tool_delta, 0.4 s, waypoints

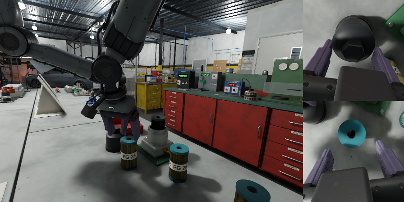R -81 187 443, 12 94 32, 93 0 -35, 81. L -143 237 600, 0 100 0, 91 0 -42, 75. Base. Camera 323, 1 18 98, 100 -3 0

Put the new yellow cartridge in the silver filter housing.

R502500503 L500501494500500500507 B500500500
